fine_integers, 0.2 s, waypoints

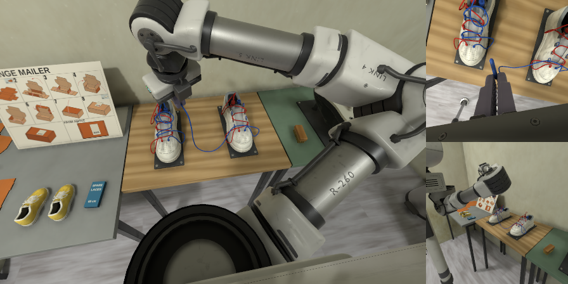R 615 15 304, 34 0 -94, 44 -88 16, 4. Base. Head -9 54. Camera 242 -12 619, 59 -10 -80, -16 -99 0
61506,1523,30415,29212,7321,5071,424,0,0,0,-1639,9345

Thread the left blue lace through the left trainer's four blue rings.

63632,-1932,24394,30627,1462,5587,0,-3,9,4,-1636,9342
